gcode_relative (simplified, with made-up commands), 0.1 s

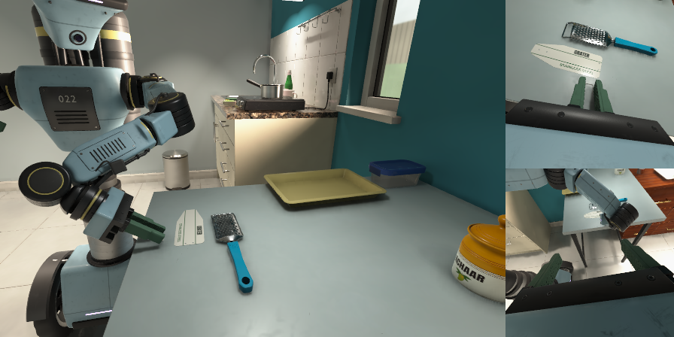R 412 -40 230, 4 85 -53, 99 2 10, 110. L 527 288 24, -5 80 -60, 100 6 0, 17. Camera 1000 380 328, -92 21 -34, 21 98 2

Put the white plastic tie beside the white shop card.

T2 G91 G1 X-0.8 Y-0.7 Z-1.3 A0.0 B0.0 C0.0 S13.1
